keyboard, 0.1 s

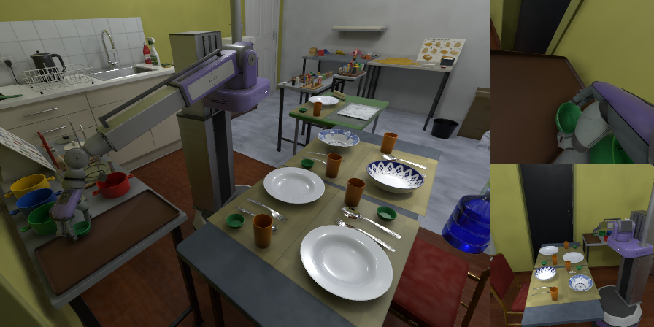R -557 584 555, 0 100 0, -19 0 -98, 50, tips 16 13 122, 24 80 123, 7 78 123, -9 31 77, -18 32 69. Base. Camera 609, -1 53 85, 100 3 0

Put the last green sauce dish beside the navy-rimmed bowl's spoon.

> r3 x16 middle 1 -1 0 ring 0 0 -1 little 0 1 -1
